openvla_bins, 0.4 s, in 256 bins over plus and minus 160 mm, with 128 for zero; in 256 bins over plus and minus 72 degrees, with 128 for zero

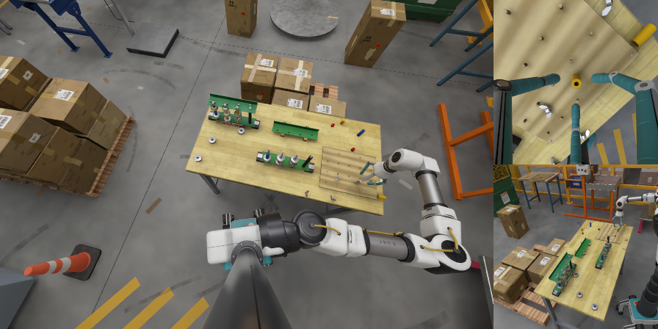R 651 85 999, 1 36 93, -9 93 -36, 59, tips 0 -36 199, 31 18 199, -31 18 199. Base. Camera 1047, -1 -36 -93

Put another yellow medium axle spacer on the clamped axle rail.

128 137 148 128 128 128 52 128 136 128 120 123 128 136 123 128 128 128 128
